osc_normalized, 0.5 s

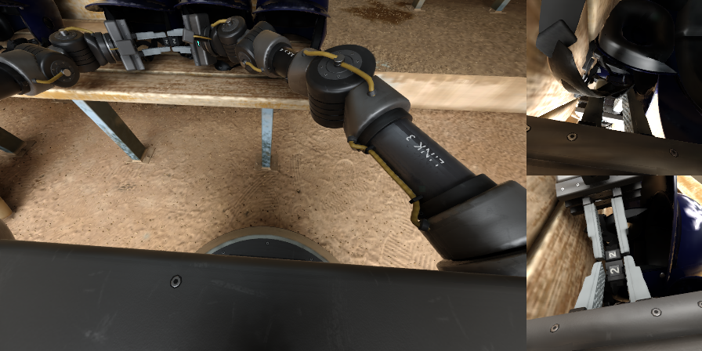R 713 300 56, 34 92 -18, 29 8 95, 26. L 708 333 55, 51 -85 -9, 29 7 95, 22. Head 4 59. Camera 118 5 323, 51 3 -86, 7 -100 0

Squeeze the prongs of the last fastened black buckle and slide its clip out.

[0.001, 0.007, -0.003, 0.000, 0.000, 0.000, 0.53, 0.000, 0.000, 0.000, 0.000, 0.000, 0.000, 1.00, 0.000, 0.000]
